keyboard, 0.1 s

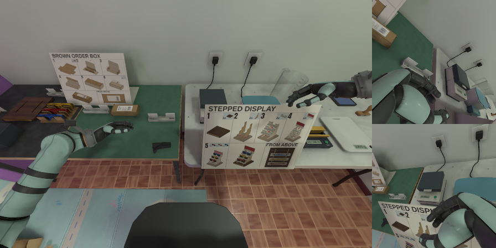R 321 269 272, -82 49 -29, 0 50 87, 22, tips 12 22 104, 18 56 105, 3 57 105. L -222 409 280, 100 0 0, 0 -50 -87, 22, tips 13 -22 104, 18 -57 105, 3 -57 105. Base. Head 0 45. Camera 1339, 0 81 59, 100 0 0

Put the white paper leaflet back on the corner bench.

R> d7 f3 s1 L> d6 s1 B -1 -25 0.0
